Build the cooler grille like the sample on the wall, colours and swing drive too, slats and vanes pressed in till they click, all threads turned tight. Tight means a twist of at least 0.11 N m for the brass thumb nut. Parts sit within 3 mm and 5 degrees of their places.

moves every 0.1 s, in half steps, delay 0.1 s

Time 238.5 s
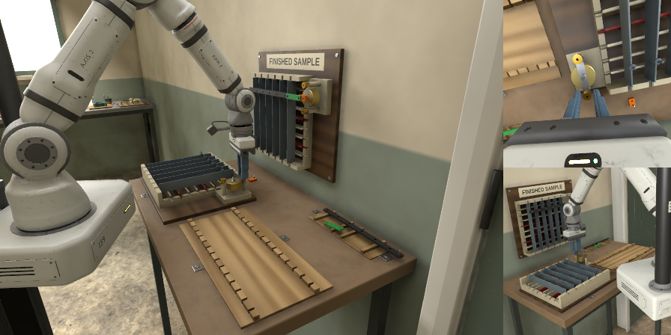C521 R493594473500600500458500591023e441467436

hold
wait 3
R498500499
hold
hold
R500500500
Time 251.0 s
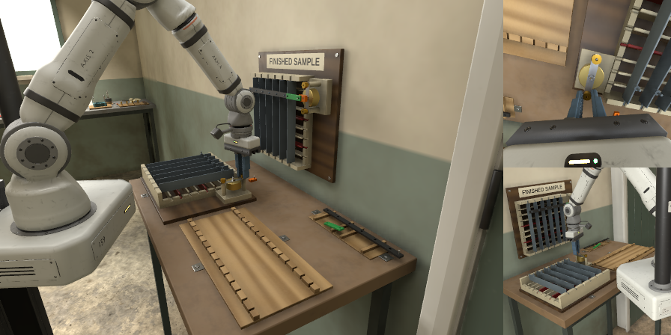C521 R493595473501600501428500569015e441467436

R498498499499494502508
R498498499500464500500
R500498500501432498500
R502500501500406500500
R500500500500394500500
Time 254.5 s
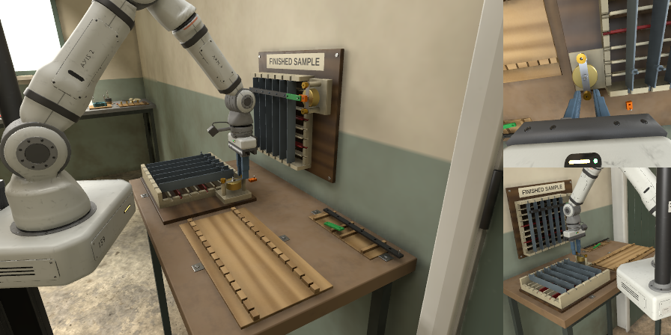C521 R493595473500600500457500590023e441467436

R498498499500506500500
R500500500500536500500
R500500500500568500500
R500500500500594500500
R500500500500606500500
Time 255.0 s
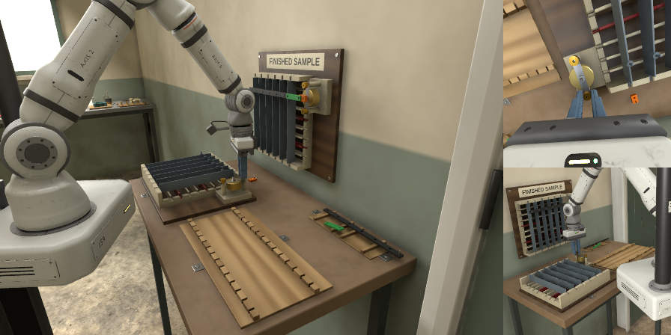C521 R493594473500600500481500598015e441467436

R501500498500612500500
R501500498500612500500
R501500498500612500500
R499500497500614500500
R499500497500614500500
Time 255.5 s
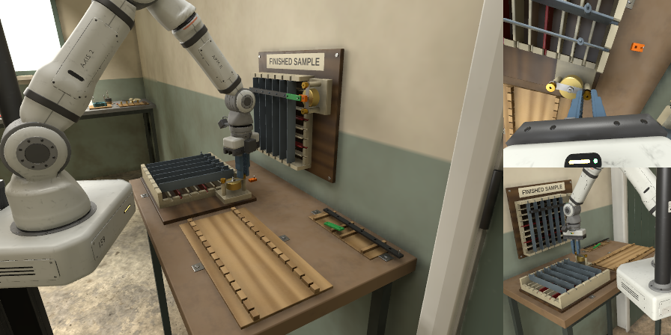C521 R493595473500600501573500568015e441467436

R499500497500612500500
R499500497499612502500
R498500499499612502500
R498500499499612502500
R498500499499614502500
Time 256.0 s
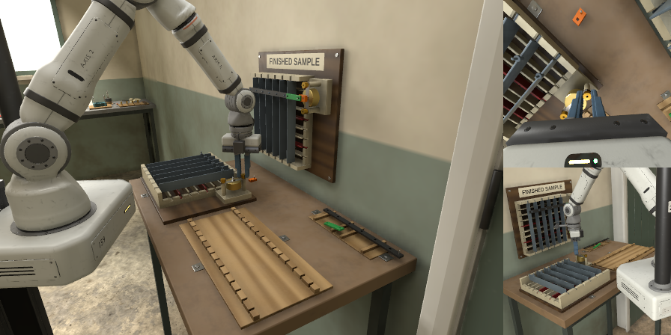C521 R493595473500600501596500471015e441467436

R498500499499614502500
R498500499500612500500
R498500499500612500500
R498500499500612500500
R498500499499612502500
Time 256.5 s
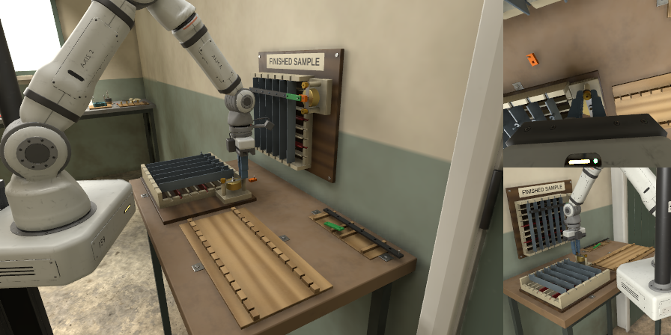C521 R493595473501600501523500403014e441467436

R498500499499614502500
R498500499500614500500
R498500499500612500500
R498500499500612500500
R497500501500614500500
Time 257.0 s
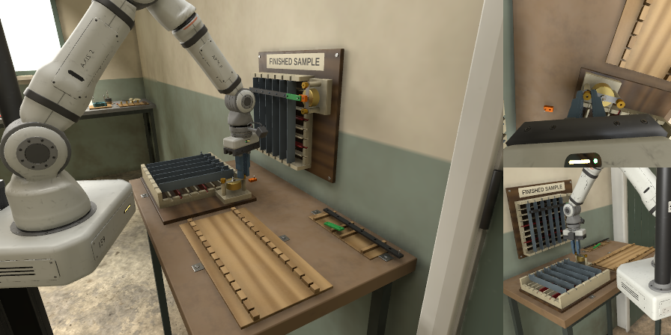C521 R493595473500600500420500439014e441467436

R497500501500614500500
R497500501500612500500
R498500499500612500500
R498500499500608500500
R498500499500586500500
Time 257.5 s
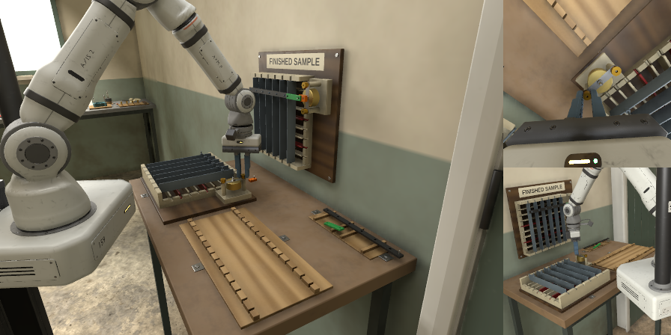C521 R493595473500600500408500538014e441467436

R498500499500558500500
R500498500500530500500
hold
hold
hold
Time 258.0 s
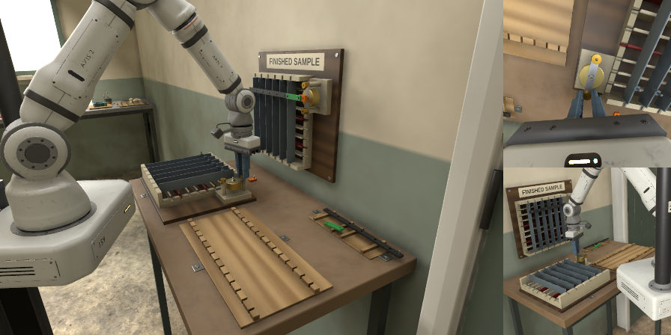C521 R493595473500600500428500569014e441467436

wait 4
R500498500500500500509
R500498500500494500500
R500498500500466500500
R498498499500432500500
R500500500500408500500
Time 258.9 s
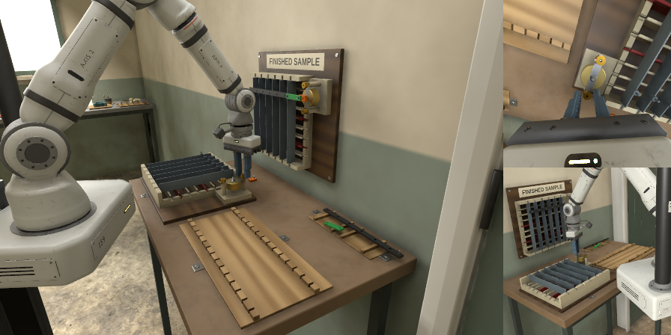C521 R493594473500600500417500555023e441467436

R500500500500396500500
R500500500500390500500
R498500499500388500500
R500500500500388500500
R500498500500388500500
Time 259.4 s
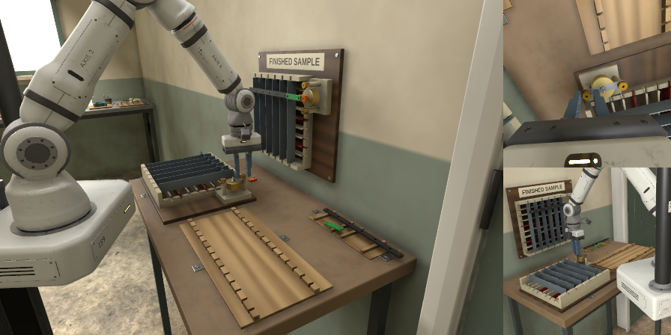C521 R493594473500600500408500462023e441467436

R500498500500388500500
R500500500500388500500
R500500500500388500500
R500500500500388500500
R500500500500390500500
